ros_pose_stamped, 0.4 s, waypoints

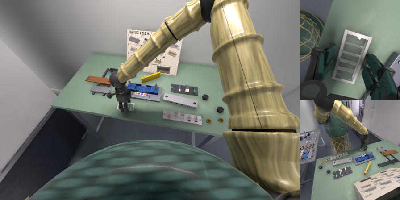R 573 130 31, 0 0 -100, 100 -9 0, 68. Base. Head -3 54. Camera 123 -4 694, 59 -3 -81, -5 -100 0
pose: {position: {x: 0.5729, y: 0.1305, z: 0.0309}, orientation: {x: -0.737, y: -0.675, z: 0.001, w: 0.001}}
gripper: {position: 0.0678}
base: {forward: 0.0000, left: 0.0000, turn_left: 0.000}
head: {pan: -0.055, tilt: 0.940}

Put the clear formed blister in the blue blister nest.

pose: {position: {x: 0.5732, y: 0.1300, z: 0.0328}, orientation: {x: -0.738, y: -0.675, z: 0.001, w: 0.001}}
gripper: {position: 0.0439}
